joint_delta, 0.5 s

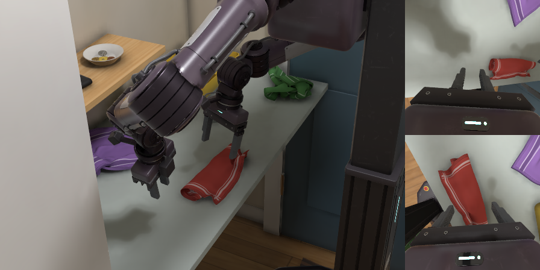R joints -5 19 -49 101 -21 -70 -1, 295 9 89, 14 14 -98, 95 -29 10, 90. L joints 20 69 -64 107 -43 -19 107, 325 252 113, 8 -26 -96, -3 -97 26, 33. Torso joints 887. Base. Camera -323 1167 995, 42 -72 -55, -88 -48 -3

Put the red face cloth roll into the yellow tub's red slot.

R501381612428320425396500 L500500500501500499500500 B500500500
